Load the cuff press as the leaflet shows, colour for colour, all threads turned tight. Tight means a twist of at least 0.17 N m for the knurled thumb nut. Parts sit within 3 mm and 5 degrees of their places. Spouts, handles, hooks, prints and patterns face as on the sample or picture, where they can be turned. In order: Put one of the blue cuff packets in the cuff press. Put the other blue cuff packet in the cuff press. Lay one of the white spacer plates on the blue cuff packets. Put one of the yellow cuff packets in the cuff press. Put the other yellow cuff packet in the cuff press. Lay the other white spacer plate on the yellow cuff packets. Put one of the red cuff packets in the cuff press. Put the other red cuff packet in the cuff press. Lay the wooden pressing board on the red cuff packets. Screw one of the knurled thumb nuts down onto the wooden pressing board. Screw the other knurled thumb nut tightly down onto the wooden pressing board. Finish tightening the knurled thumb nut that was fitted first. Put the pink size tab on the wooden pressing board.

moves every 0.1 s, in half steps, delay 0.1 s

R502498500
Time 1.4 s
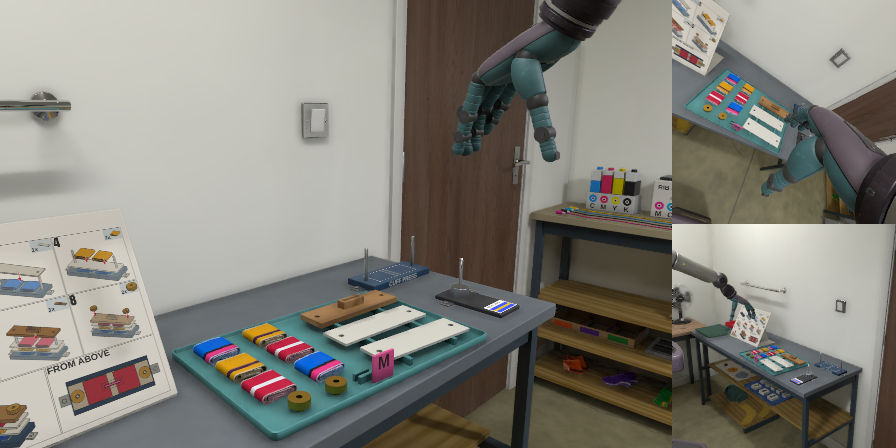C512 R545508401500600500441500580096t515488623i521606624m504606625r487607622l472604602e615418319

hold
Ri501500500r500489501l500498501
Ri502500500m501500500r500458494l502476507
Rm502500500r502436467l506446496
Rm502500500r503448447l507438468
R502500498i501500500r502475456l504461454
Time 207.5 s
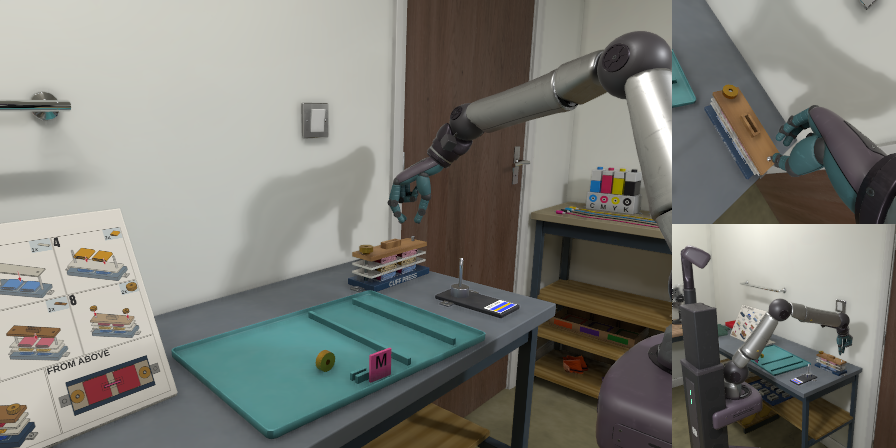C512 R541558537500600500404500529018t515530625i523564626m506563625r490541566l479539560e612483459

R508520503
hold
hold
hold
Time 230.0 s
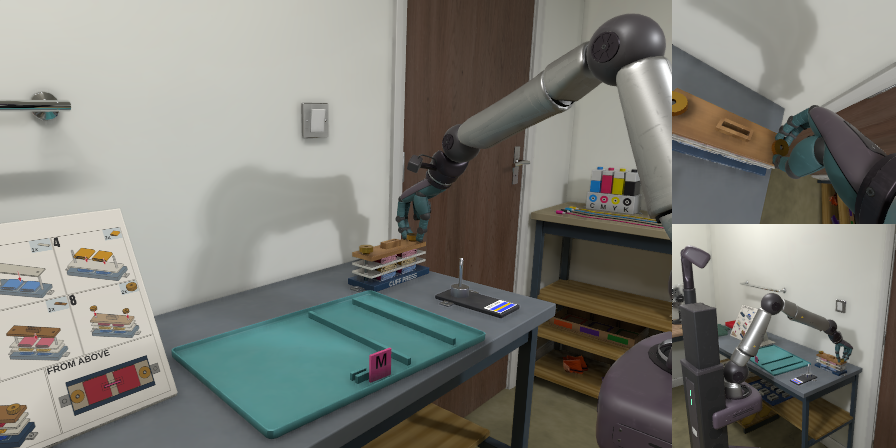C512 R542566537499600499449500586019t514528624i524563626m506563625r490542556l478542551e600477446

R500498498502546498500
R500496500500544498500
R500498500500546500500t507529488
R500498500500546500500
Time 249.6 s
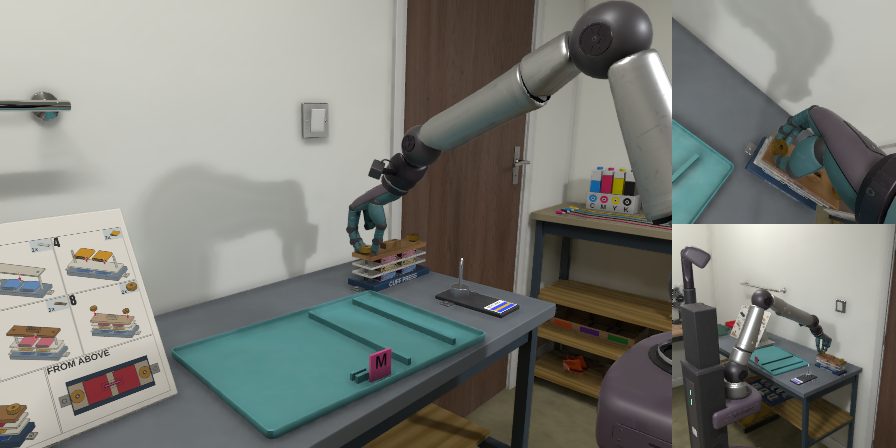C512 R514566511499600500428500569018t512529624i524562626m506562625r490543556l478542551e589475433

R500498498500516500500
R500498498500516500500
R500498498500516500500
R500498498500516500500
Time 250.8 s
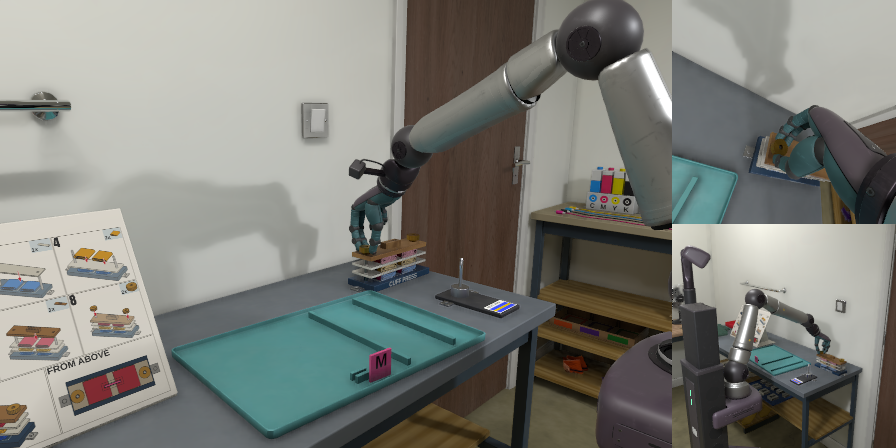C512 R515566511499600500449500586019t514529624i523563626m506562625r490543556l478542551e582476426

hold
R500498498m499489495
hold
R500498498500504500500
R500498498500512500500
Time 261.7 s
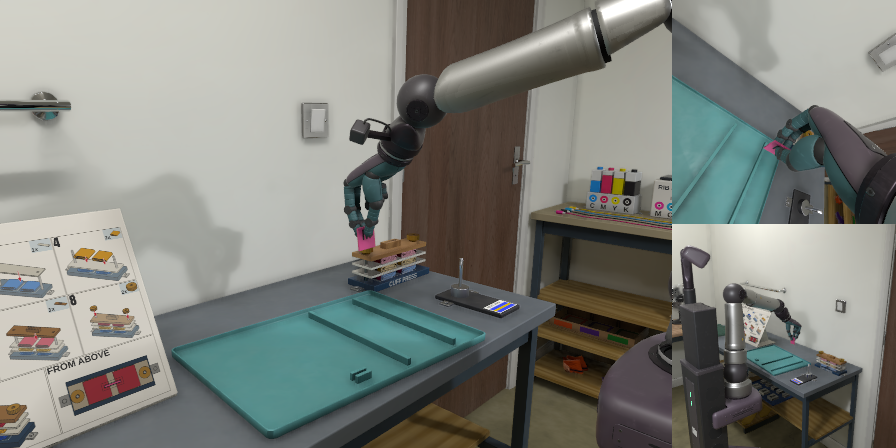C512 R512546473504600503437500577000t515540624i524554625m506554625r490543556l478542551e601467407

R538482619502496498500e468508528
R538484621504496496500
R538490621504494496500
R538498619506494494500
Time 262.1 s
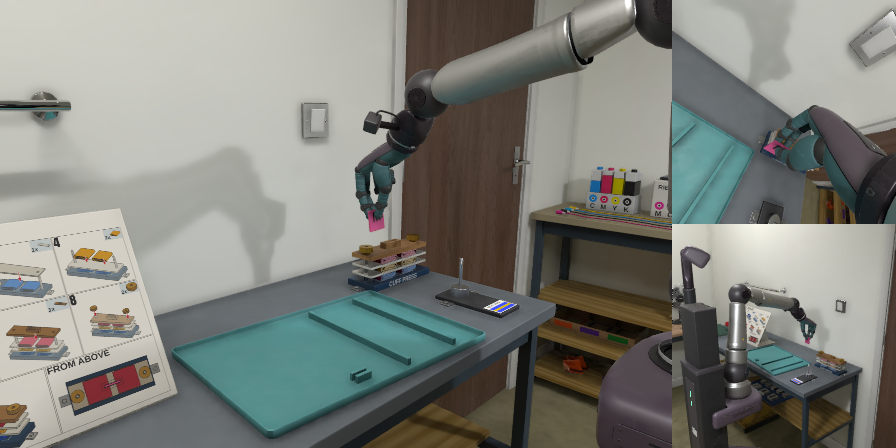C512 R519543498506600505435500576000t515540624i524554625m506554625r490543556l478542551e595469413

R540512617506494494500
R536526611506494494500
R532542594504494496500
R525552572504494496500t501514495
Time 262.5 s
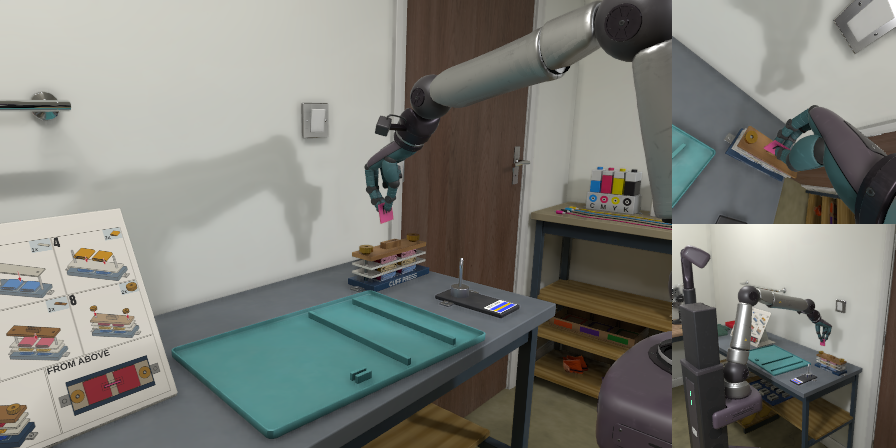C512 R525546516509599508432501573000t515540624i524554625m506554625r490543556l478542551e589473424

R517548543
R509536521
R504520504
hold
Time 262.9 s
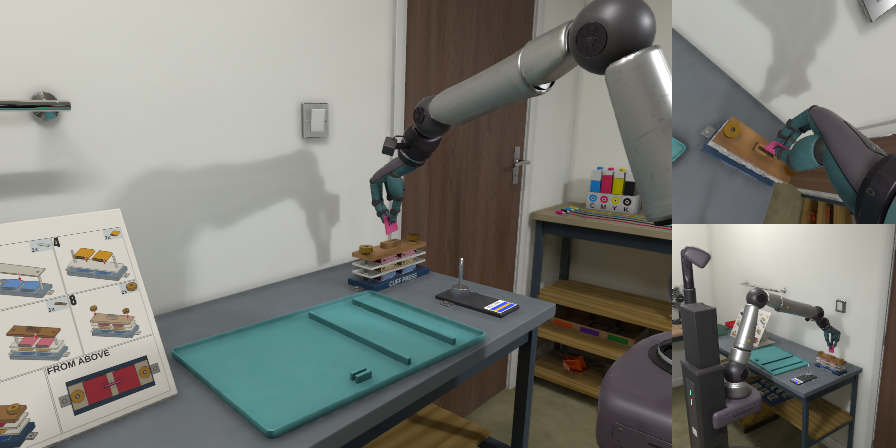C512 R527554523510599509430501572000t515540624i524554625m506554625r490543556l478542551e587475429

hold
hold
hold
R502502498502500504500
R502506498505502508500
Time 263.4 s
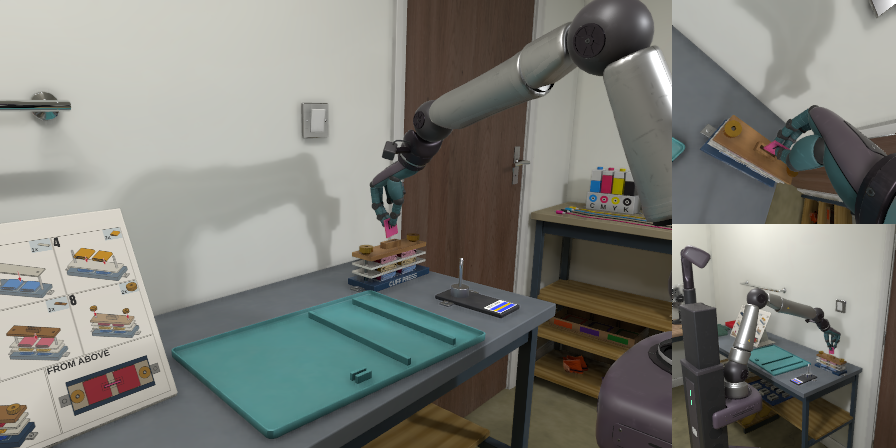C512 R528555523510599510431500572000t515540624i524554625m506554625r490543556l478542551e587475429

R504510496509502511500
R502512496507502509500
R502512496504500506500
R500508498
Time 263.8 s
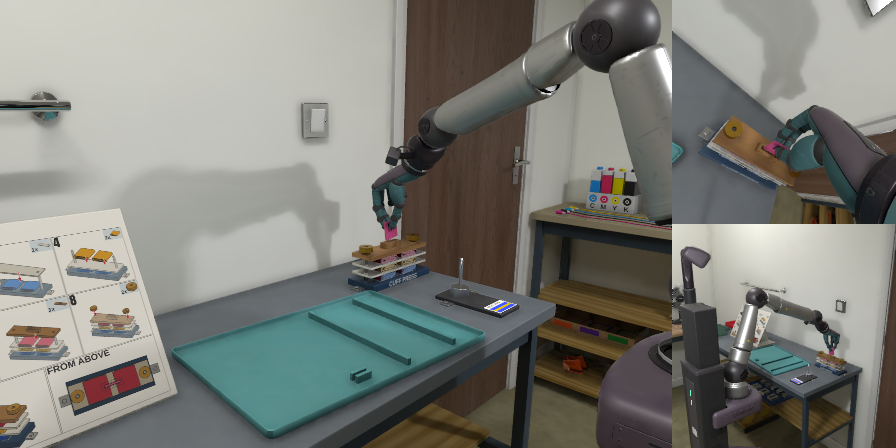C512 R527557523505599514431493573000t515540624i524554625m506554625r490543556l478542551e589474428

R500504498498500504500
R502504500491500509500
R506506504483500517500
R510508507485500517500
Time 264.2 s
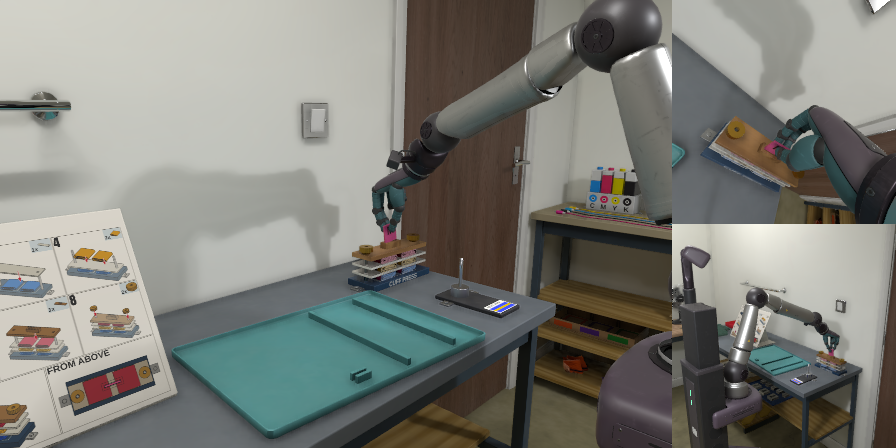C512 R527558523501599511432493573000t514540624i524554625m506554625r490543556l478542551e591474431

R508508505489500513500
R504510500
R504510500
hold
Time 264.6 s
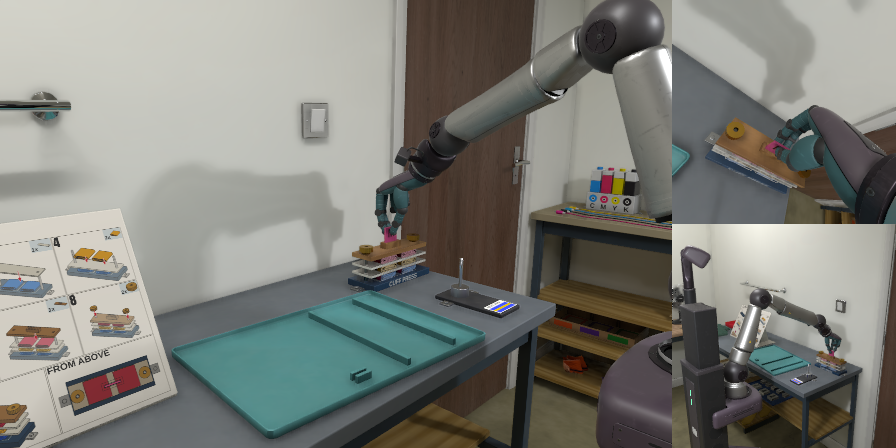C512 R528560523494600504432493573000t514540624i524554625m506554625r490543556l478542551e593474434

hold
hold
hold
Rt501510497i499495498m500495498
Rt500502499i500499499m500499499
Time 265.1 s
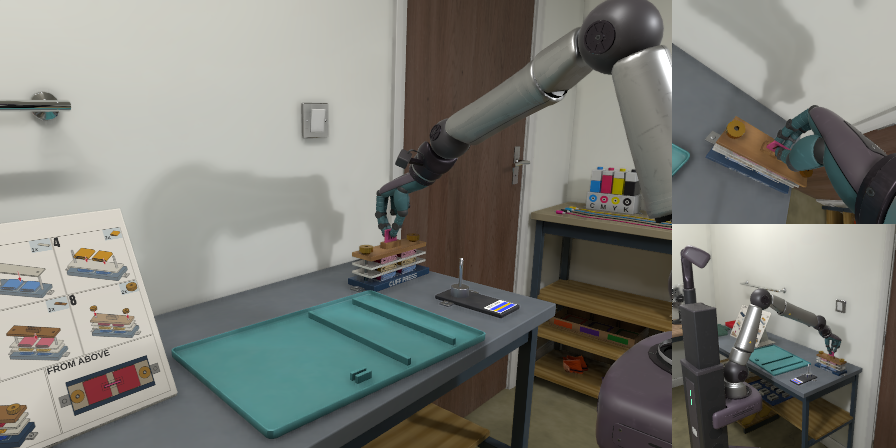C512 R528561524494600504432493573000t515540624i524554625m506554625r490543556l478542551e593474434

Rt500498500i500502500m500502500
Rt500497500i500504500m500504500
Rt500494500i500507500m500507500r500499501l500500501
Rt500488500i500511500m500511500r500498504l500499504
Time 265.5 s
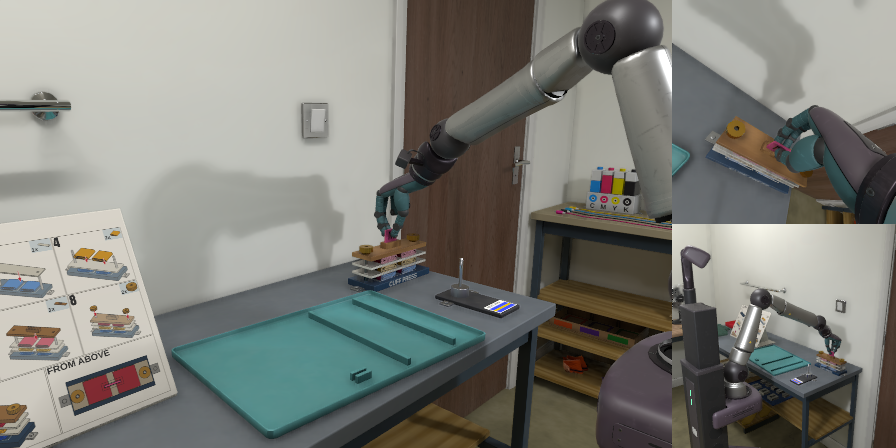C512 R528561524494600504432493573006t514537624i524558625m506558625r490543556l478542551e593474434

Rr500499503l500499503
Rr500498506l501498505
Rr500499504l501500503
Rr500500504l500500503
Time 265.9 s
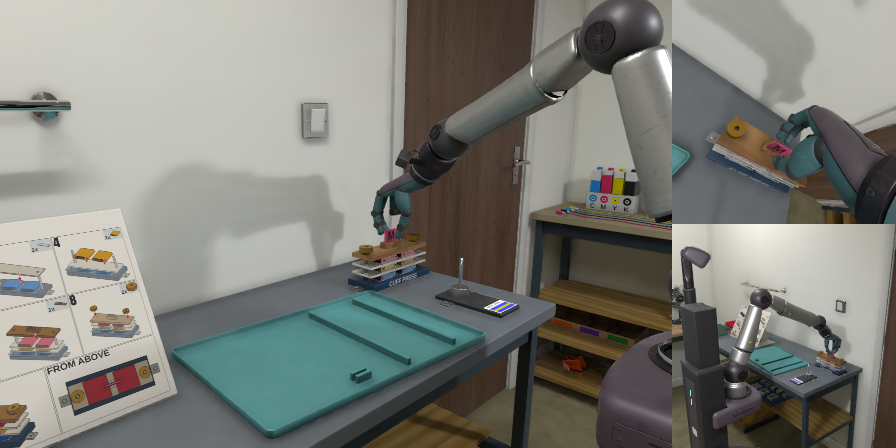C512 R528561524494600504432493573026t514526624i524567625m506567625r490540562l478540556e593474434

Rt501500500m501500500r500501503l500500502
Rr500500502
Rr500500502l501500501
Rr500499501l501500501
R502492500r500499501
R502480500
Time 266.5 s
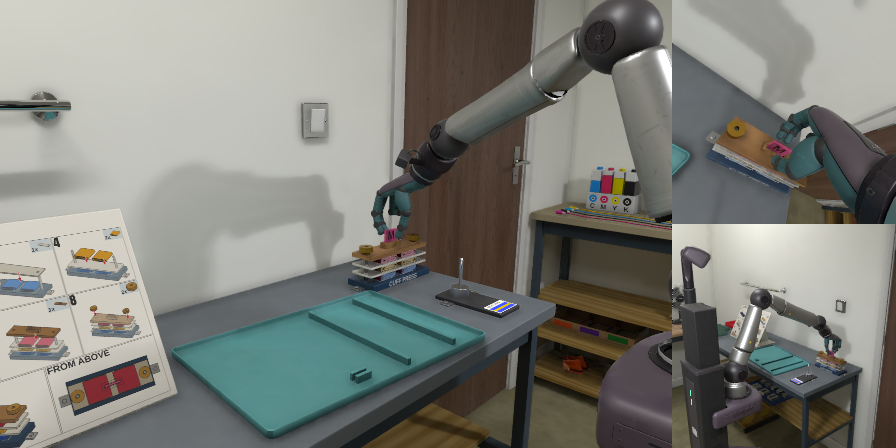C512 R528561524494600504432493573026t515526624i524567625m507567625r490541565l479540558e593474434

R500460500l500499501
R496438498498500498500
R500426500498498496500
R516434503494498494500
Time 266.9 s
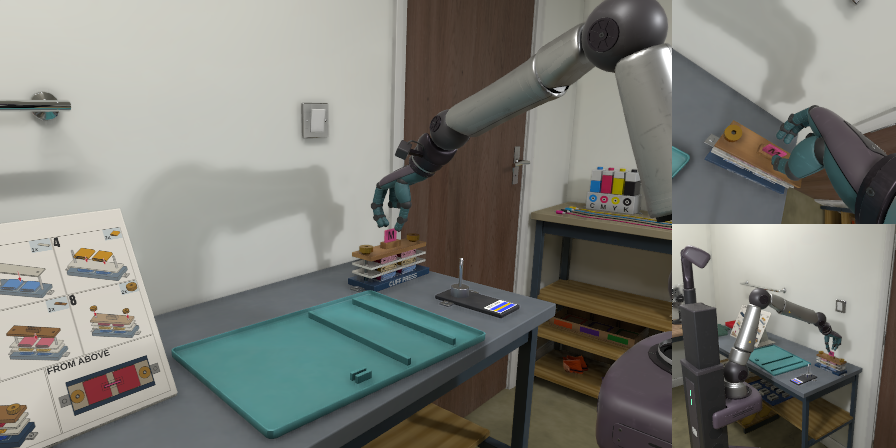C512 R528553524495600504432494573026t515526624i524567625m507567625r490540566l479539559e594473431

R533452508495498492500
R541476511495498492500
R535494508496498494500
R524502506
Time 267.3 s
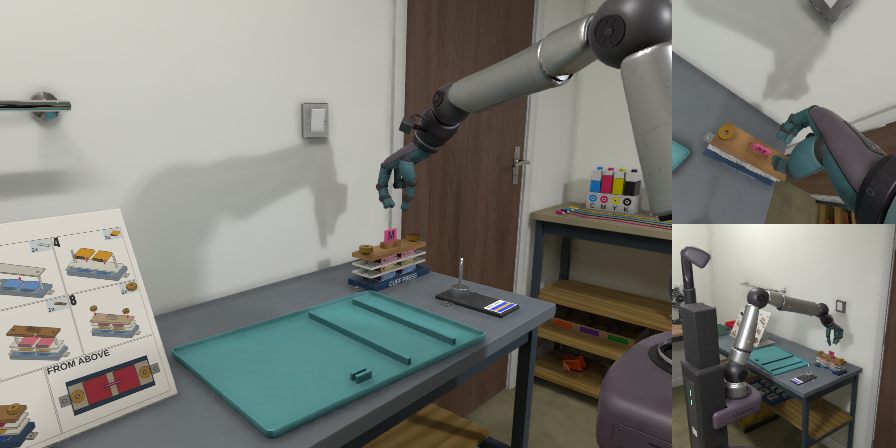C512 R533546525499600501431499572026t515526624i524567625m507567625r490540566l479539560e595472431

hold
hold
hold
hold
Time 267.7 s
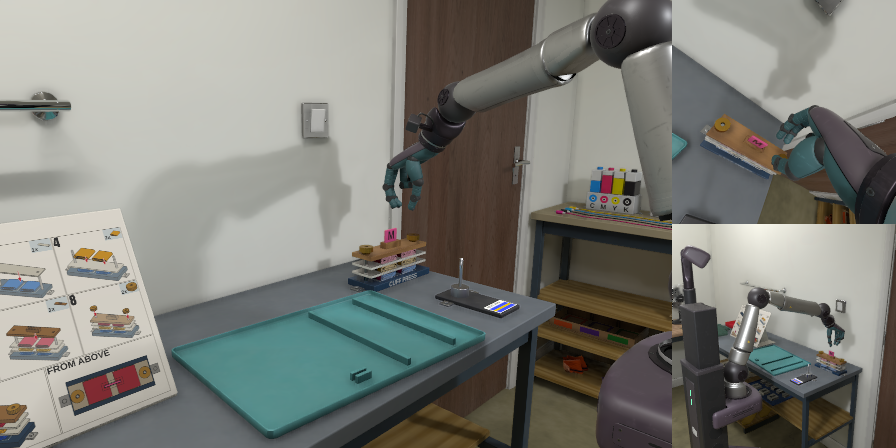C512 R535546525500600500431500572026t515526624i524567625m507567625r490540566l479539560e596472431

hold
hold
hold
hold
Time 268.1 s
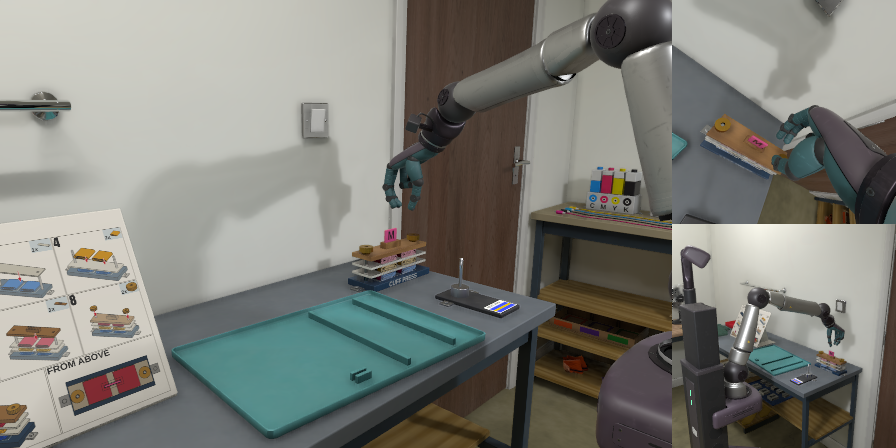C512 R535546525500600500431500572026t515526624i524567625m507567625r490540566l479539560e596472431

hold
hold
hold
hold
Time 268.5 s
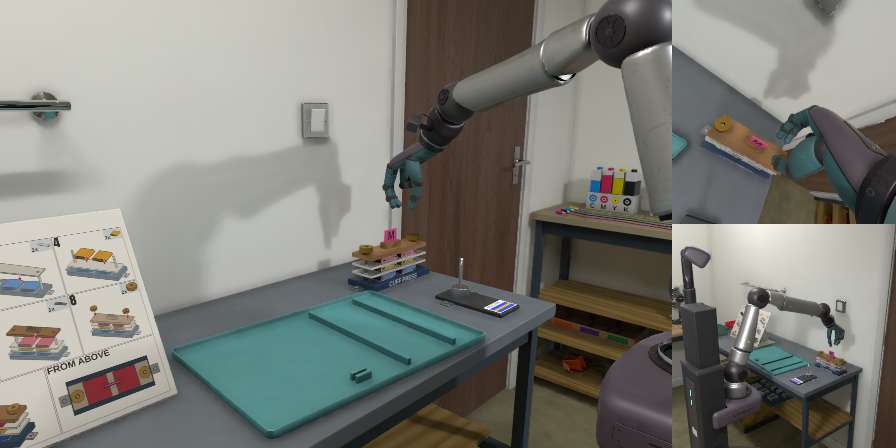C512 R535546525500600500431500572026t515526624i524567625m507567625r490540566l479539560e596472431

done
